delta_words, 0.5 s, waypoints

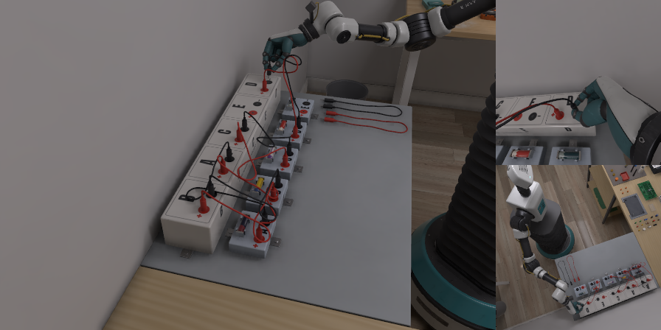R 57 626 1241, -39 70 -61, -86 -2 52, 0, tips 14 37 124, 17 58 125, 7 45 63, -10 43 56, -22 42 51. Base. Camera 1576, -1 63 78, 100 2 0

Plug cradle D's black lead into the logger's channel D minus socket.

R left 2 down 1 near 2 tipaway 0t502506498i500494498m499499501r500500501l500500501 B500500500
